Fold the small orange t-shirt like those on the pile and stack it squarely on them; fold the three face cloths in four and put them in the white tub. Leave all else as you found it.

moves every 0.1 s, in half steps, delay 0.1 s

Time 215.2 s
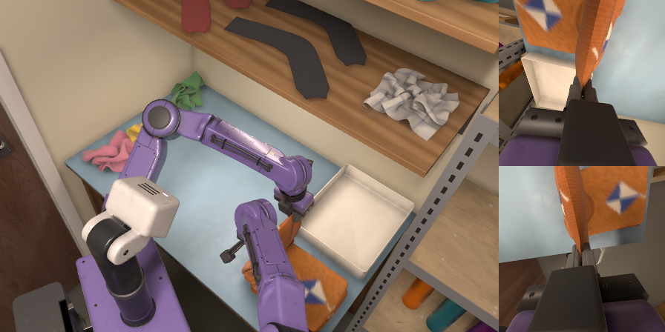C549 R518746385509598515577502436008e523665297 L544746415516598509423506564009e458681440

R518518485 L517518487503502503500
R512512489 L511514491
hold
L503504497502500501500
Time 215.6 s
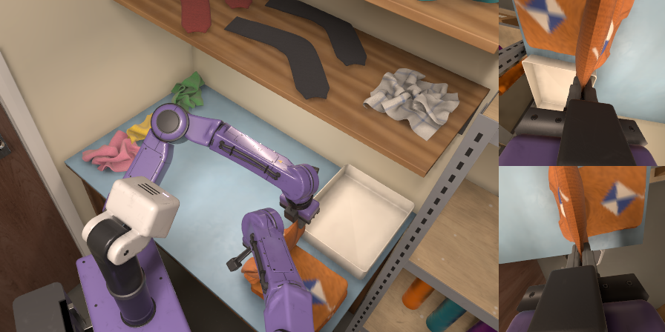C549 R521749382509598515577503436008e524665296 L546749413514598511423504564009e462681438

hold
hold
hold
R500500500501500503500
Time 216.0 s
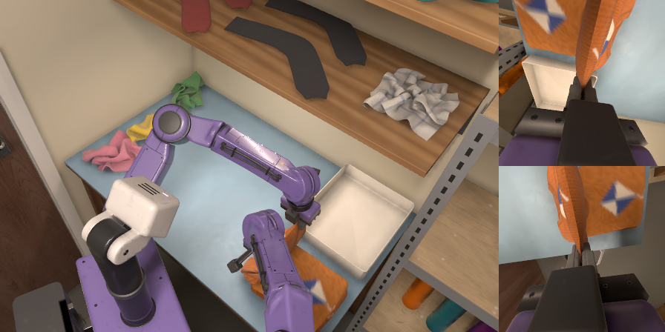C549 R521749382509598515577503436008e524665296 L547749412514598511423504564009e462681438

hold
hold
R500500500500500500500
hold
